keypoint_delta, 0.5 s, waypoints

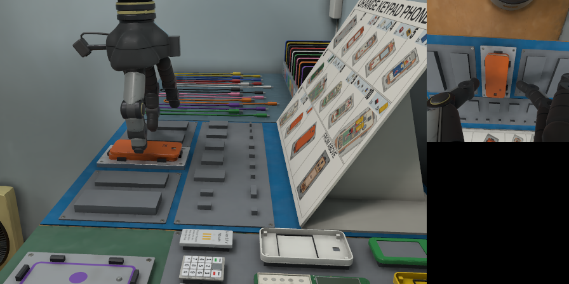R -113 240 697, 3 100 -1, 7 1 100, 79, tips 0 -51 176, 30 125 157, 0 50 178, -30 124 157. Camera 293, 0 35 94, 100 0 0

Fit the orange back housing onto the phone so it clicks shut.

R510491472494498452502503537t500477500i500500500m500522500r500499500
